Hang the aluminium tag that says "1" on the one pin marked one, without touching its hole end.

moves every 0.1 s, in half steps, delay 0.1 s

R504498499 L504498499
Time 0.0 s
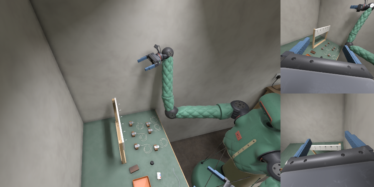C543 R500639475412522458457499590110e569741456 L569684309433511574574496567110e636794238

R504494499 L504496499
R502488500e500498500 L502488500e497496505
R502478500e500488500 L502478500e497486507
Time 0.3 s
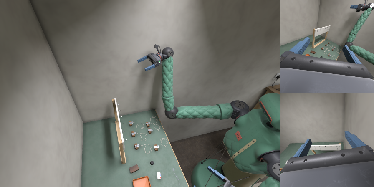C543 R500639475412522458457499590110e569741456 L569683309434512574574496567110e636794238

R504468499e502478500 L504468499e499476506
R506458499e500470500 L504460499e499468506
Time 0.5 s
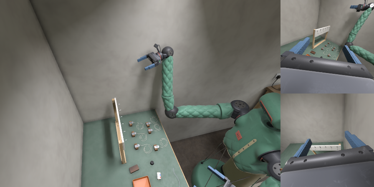C543 R500637475412522458457499590110e569739456 L569681309434512574574496567110e636792238

R504450499e500462500 L504452499e497458505
R504444499e500454500 L504444499e492452503
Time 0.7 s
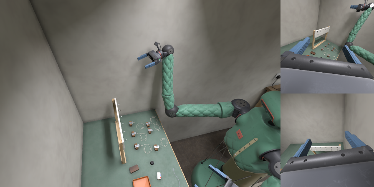C543 R500633475412522458457499590110e569735456 L569677309434511574574496567110e636788238

R502446500e500456500 L502446500e494454503
R502448500e500458500 L502448500e496456503
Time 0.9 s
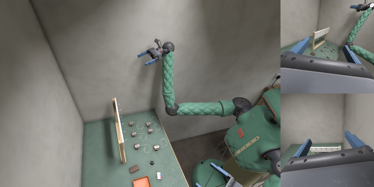C543 R500627475412522458457499590110e569730456 L569672309434512574574496567110e636783238

R504450499e500462500 L502452500e497460505
R506456499e500466500 L504458499e499466506
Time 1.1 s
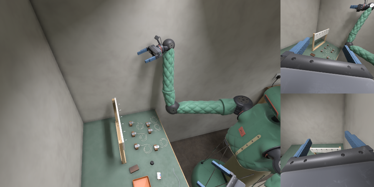C543 R500622475412522458457499590110e569725456 L569667309434512574574496567110e636777238

R504454499e500466500 L504456497e499464506
R502452500e500462500 L504454497e497462507
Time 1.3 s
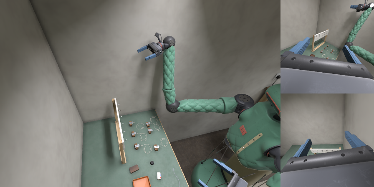C543 R500617475412522458457499590110e569720456 L569662309434512574574496567110e636773238

R504454499e500464498 L504456499e497464507
R504458499e502468498 L502458500e499466506
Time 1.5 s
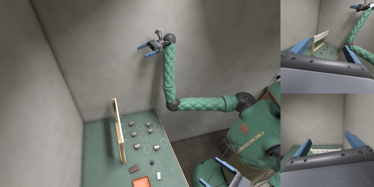C543 R500613475412522458457499590110e569715456 L569658309434512574574496567110e636768238

R504456499e500466500 L502454500e499462506
R504452499e500462500 L504452499e497460505
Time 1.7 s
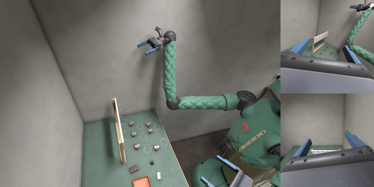C543 R500609475412522458457499590110e569711456 L569653309434512574574496567110e636764238

R504454501e500464500 L504456499e497462505
R504458499e500468500 L504460499e497466507
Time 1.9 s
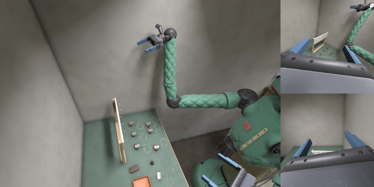C543 R500604475412522458457499590110e569706456 L569649309434512574574496567110e636759238

R504456499e500466500 L502456500e497464507
R504452499e500464498 L504454499e497460507
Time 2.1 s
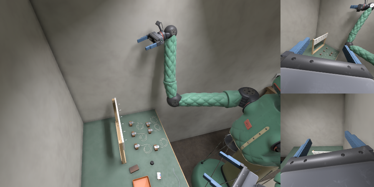C543 R500600475412522458457499590110e569702456 L569645309434512574574496567110e636755238

R504452499e500462498 L504454499e499460506
R504454499e500464500 L504454499e499462506
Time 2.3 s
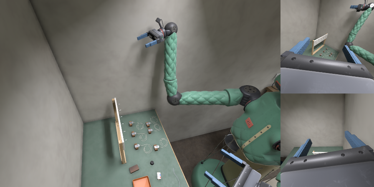C543 R500595475412522458457499590110e569698456 L569640309434512574574496567110e636751238

R504450499e500460500 L504450499e497458507
R504450499e500460500 L504450499e497458507
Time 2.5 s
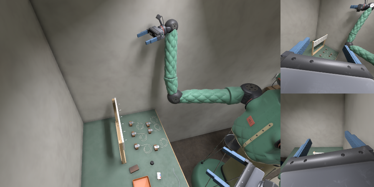C543 R500590475412522458457499590110e569693456 L569635309434512574574496567110e636746238

R504452499e500462500 L504452499e497460507
R504454499e500464500 L504456499e497462507
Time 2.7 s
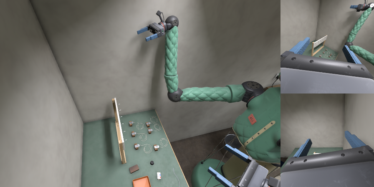C543 R500585475412522458457499590110e569688456 L569630309434512574574496567110e636741238

R504460499e502468498 L502460500e499466506
R504466499e502474498 L502466500e503472508
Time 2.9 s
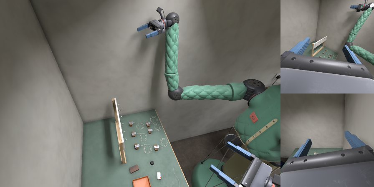C543 R500581475412522458457499590110e569684456 L569626309434512574574496567110e636737238

R504478499 L504478499e501484508
R502486500 L504486499e498494509
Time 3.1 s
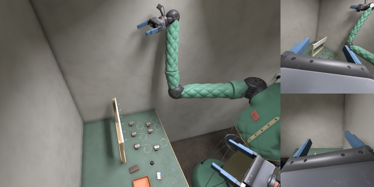C543 R500578475412522458457499590110e569680456 L569622309434512574574496567110e637733238

hold
hold
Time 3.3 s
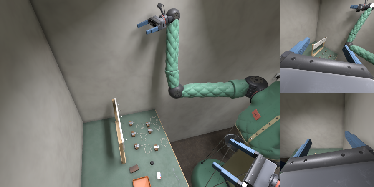C543 R500576475412522458457499590110e569679456 L569621309434512574574496567110e637732238

hold
hold
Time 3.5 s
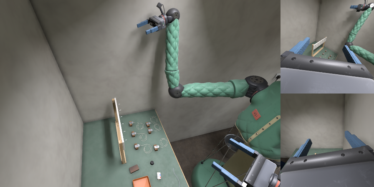C543 R500576475412522458457499590110e569679456 L569621309434512574574496567110e637732239

R507512495
R506532489
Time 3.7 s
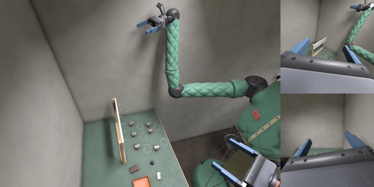C543 R500576475412522458457499590110e569679456 L569621309434512574574496567110e637732238

R505556485
R505572481
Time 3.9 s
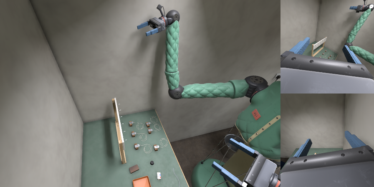C543 R500580475412522458457499590110e569682455 L569621309434512574574496567110e637732238

R508590476500500498500e517594481
R510602476501500496500
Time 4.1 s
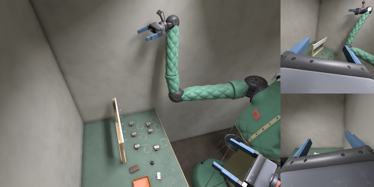C543 R500587473412522458457499590110e570690452 L569621309434512574574496567110e637732238

R514606477503502493500 L504498499
R516608477504504489500
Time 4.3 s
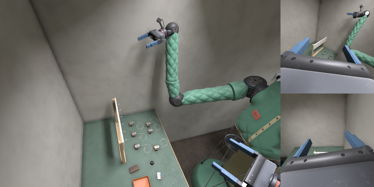C543 R501598470412523458457499590110e572700450 L569621309434512574574496567110e636732238

R518608476503504485500
R519608480505504483500e535588490
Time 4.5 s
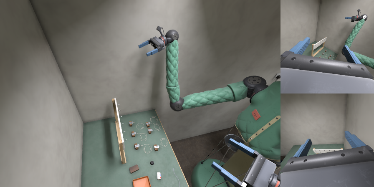C543 R502610468412527460458499591110e575710448 L569621309434512574574496567110e637732238

R521612480505504483500e537588493
R521608482505504483500e539586491
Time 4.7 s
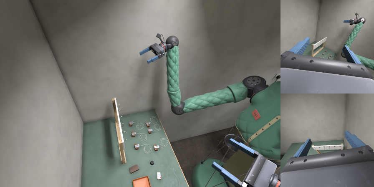C543 R504622465413532462460500592110e579718446 L569621309434512574574496567110e637732238

R523610480505504483500e543584488
R525608481505506483500e547580489
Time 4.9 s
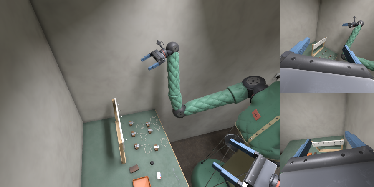C543 R506634464415538464461501592110e583727445 L569621309434512574574496567110e637732238

R527610483505506483500e549580491
R527608483505504483500e551578491
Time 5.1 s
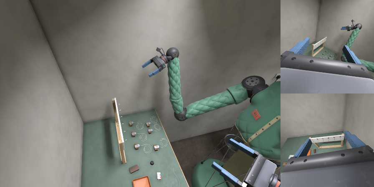C543 R508645461417544467464501593110e587735444 L569621309434512574574496567110e637732238

R527610483505504483500e553576492
R527610483505504481500e557572491
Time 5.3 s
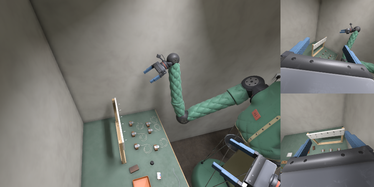C543 R511657460419549469465502594110e593744443 L569621309434512574574496567110e637732238

R529612482505506481500e561572491
R532608484505506483491e561570491
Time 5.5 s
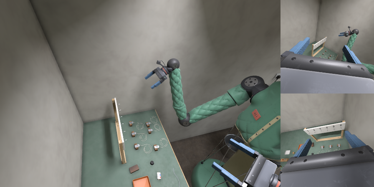C543 R514668458422555471467502594110e599751442 L569621309434512574574496567110e637732238

R532608484505506483500e564568492
R530606486505504483487e563560486
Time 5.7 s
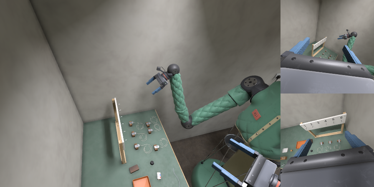C543 R517680456424560474469503595104e605759441 L569621309434511574574496567110e637732238

R530608486505504483500e564550452
R532610486505504483490e566548447
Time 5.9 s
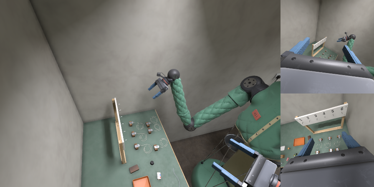C543 R519691454428565477471503596091e612765440 L569621309434512574574496567110e637732238

R532610484505506481500e569550467
R530608488507506482491e570550491
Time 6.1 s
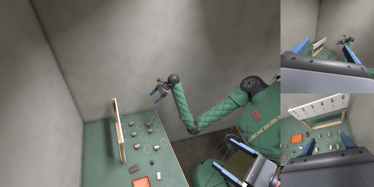C543 R522703453432570479473503596081e619771433 L569621309434512574574496567110e637732238

R530608488505506483500e570548493
R530612488505506483490e572546493
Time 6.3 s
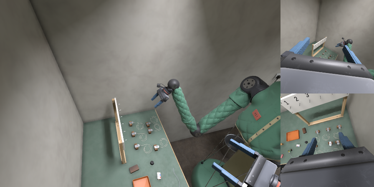C543 R525714451436574482475502597072e627776432 L569621309434511574574496567110e637732239

R528610489505504483500e570542493
R526608489505504483491e566536496
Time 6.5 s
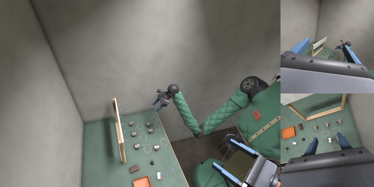C543 R528727450440579485478502597062e635781431 L569621309434511574574496567110e637732239

R526610489505506483500e564532496
R524610489505506483490e562528497
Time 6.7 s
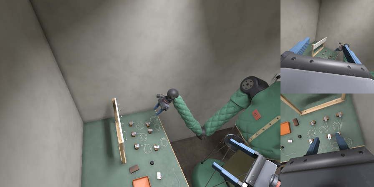C543 R531738448445582487479501598053e642785431 L569621309434511574574496567110e637732239

R521610492505506483500e556524496
R515608491503504485500e552522505
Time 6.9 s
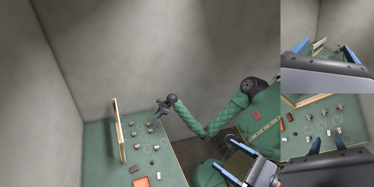C543 R533750447450586490481501598044e650789430 L569621309434511574574496567110e637732239

R509606492502502487500e549522522
R503592493503502493500e540518519
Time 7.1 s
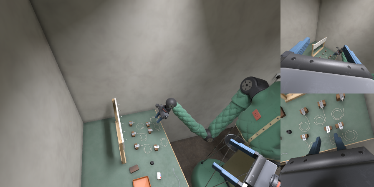C543 R535761446455589492483500599043e656791430 L569621309434511574574496567110e637732239

R499580496501502496500e532512508
R497564494e522508498
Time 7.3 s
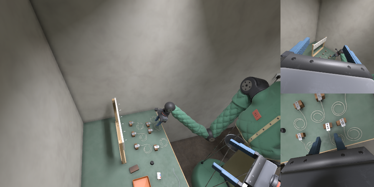C543 R535772445458590493484500599043e661794433 L569621309434511574574496567110e637732239

R495546497e512504500
R496530499
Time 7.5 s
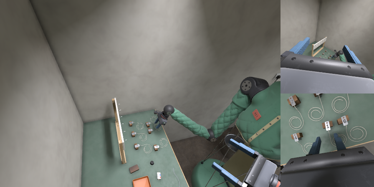C543 R535779445458591493484500599043e664795433 L569621309434511574574496567110e637732239

R496512501
hold
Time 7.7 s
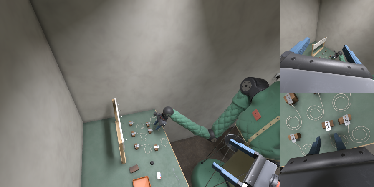C543 R534782444458591493484500599043e665795433 L569621309434511574574496567110e636732239

hold
R502498502
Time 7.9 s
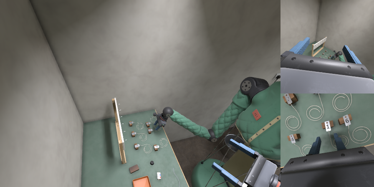C543 R534783444458591493484500599043e665795432 L569621309434511574574496567110e636732239

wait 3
R505496503
hold
hold
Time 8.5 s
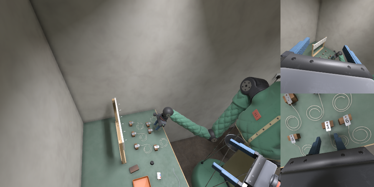C543 R534783444458591493484500599043e665795432 L569621309434511574574496567110e636732239

hold
R496506503
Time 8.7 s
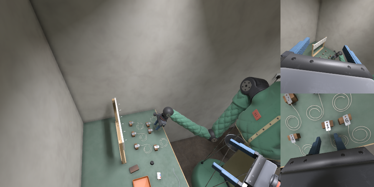C543 R534783444458591493484500599043e666795432 L569621309434511574574496567110e636732239

R493514505
R489524506
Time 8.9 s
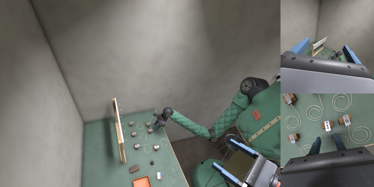C543 R533784444458591493484500599043e666795432 L569621309434511574574496567110e636732239

R485530507
R485534505e495500507
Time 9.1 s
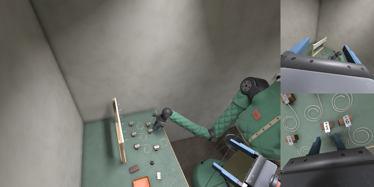C543 R532787445458591493484500599043e666795433 L569621309434511574574496567110e636732239

R484534503500502502500e495500507
R486530503e495498505
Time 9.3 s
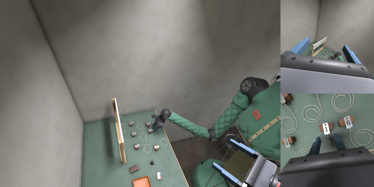C543 R530791445458591493484500599043e666795433 L569621309434511574574496567110e636732239

R490526500
R494518499
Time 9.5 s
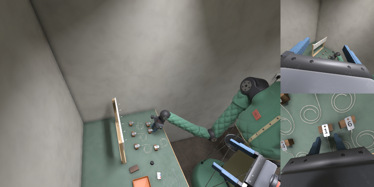C543 R528794445458590494485500599043e666795433 L569621309434511574574496567110e636732239

R496512501
R498506502
